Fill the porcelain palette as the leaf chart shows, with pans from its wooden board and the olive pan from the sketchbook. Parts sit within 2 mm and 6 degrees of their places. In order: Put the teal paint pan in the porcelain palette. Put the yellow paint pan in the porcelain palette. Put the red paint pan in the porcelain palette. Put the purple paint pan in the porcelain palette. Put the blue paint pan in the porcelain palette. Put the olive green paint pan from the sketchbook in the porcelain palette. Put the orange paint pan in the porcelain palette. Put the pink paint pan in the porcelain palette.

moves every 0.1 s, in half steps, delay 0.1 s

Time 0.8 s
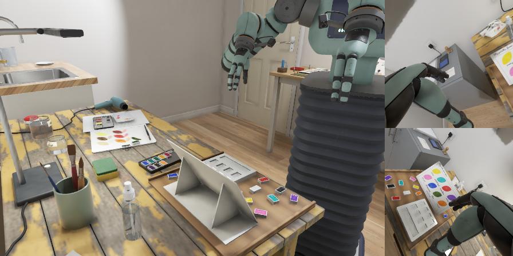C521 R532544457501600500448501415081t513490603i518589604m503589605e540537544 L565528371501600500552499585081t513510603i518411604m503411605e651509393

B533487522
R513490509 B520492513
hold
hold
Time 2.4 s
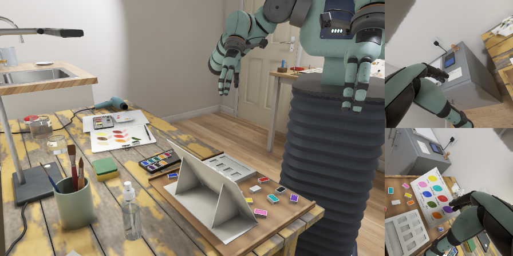C521 R525543444500600500452500412081t513490603i517589604m503583605e524537527 L563528359500600500548500588081t513510603i518411604m503411605e645509384

Ri496500500m502460461
Rm502480466
hold
Rm500499493
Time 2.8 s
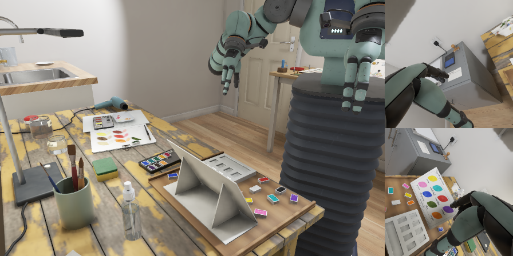C521 R525543444500600500452500412061t513490603i513588604m505537566e524537527 L563528359500600500548500588081t513510603i518411604m503411605e645509384

hold
R505500496t500504501i500495501
R512510486500498500500t500508500i500490497
R518524474500492500500t500511496i500488491
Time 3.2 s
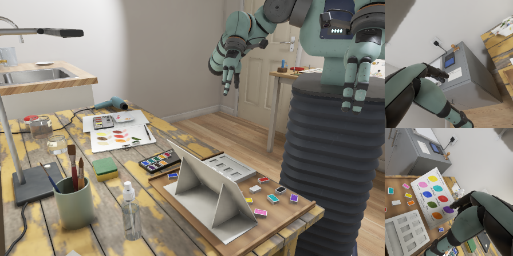C521 R525544443500600500453500412056t513492604i513584605m505537562e524537527 L563528359500600500548500588081t513510603i518411604m503411605e645509384

R525540459500482500500t500513490i500491489
R532554449499474502500t500512487i500491488
R537564443499470502500t500511490i500490494
R538570437498470499500t500508496i500497499
